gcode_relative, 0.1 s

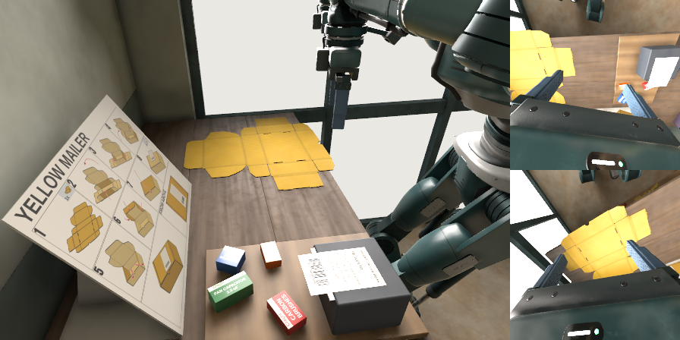R 390 -148 1098, 0 0 -100, 0 100 0, 110. L 383 167 1073, 0 0 -100, 0 100 0, 110. Base. Camera 445 753 1296, 14 -84 -53, -99 -15 -3

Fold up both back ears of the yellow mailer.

M100 (base) 20.8 -1.0 -1.1
